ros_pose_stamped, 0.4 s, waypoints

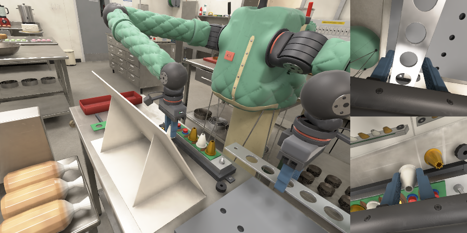R 575 123 902, -1 0 -100, 0 -100 0, 28. L 489 496 964, 0 0 -100, 100 5 0, 52. Camera 889 601 1273, -50 -73 -47, -84 53 7
right_pose: {position: {x: 0.5748, y: 0.1228, z: 0.9023}, orientation: {x: -1.000, y: 0.000, z: 0.004, w: 0.000}}
right_gripper: {position: 0.0281}
left_pose: {position: {x: 0.4894, y: 0.4961, z: 0.9641}, orientation: {x: 0.688, y: 0.726, z: 0.001, w: 0.001}}
left_gripper: {position: 0.0516}

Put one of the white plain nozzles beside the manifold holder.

right_pose: {position: {x: 0.5788, y: 0.1223, z: 0.8580}, orientation: {x: -1.000, y: -0.026, z: 0.002, w: 0.002}}
right_gripper: {position: 0.0441}
left_pose: {position: {x: 0.4893, y: 0.4960, z: 0.9658}, orientation: {x: 0.688, y: 0.726, z: 0.001, w: 0.001}}
left_gripper: {position: 0.0416}
